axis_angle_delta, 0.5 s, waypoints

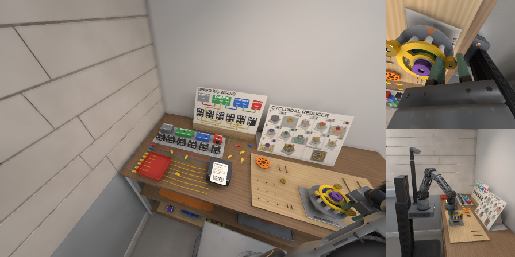R 359 -330 129, 0 1 -100, -86 -51 0, 27. Base. Head 18 42. Camera 20 192 697, 71 23 -67, 31 -95 0

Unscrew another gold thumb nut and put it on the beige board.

position: -0.8 1.0 0.0; rotation: 0.09 -0.11 0.99 0.1; gripper: 2.7
base: 0.0 0.0 0.0
